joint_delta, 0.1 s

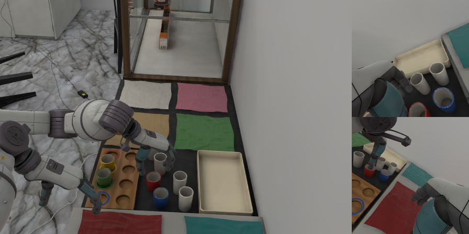R joints 136 37 -81 126 68 -96 87, 636 -9 188, 0 0 -100, 100 0 0, 119, tips 21 -14 152, 30 130 154, 6 130 155. L joints 95 34 -39 102 31 -107 55, 849 226 107, 0 0 -100, -93 -38 0, 67, tips 21 -14 153, 30 -101 154, 6 -102 154. Torso joints 286. Base. Camera 903 -613 927, 1 81 -58, 100 3 5

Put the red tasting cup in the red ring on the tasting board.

L496500499501496501505501t500500500i500500500m500500500
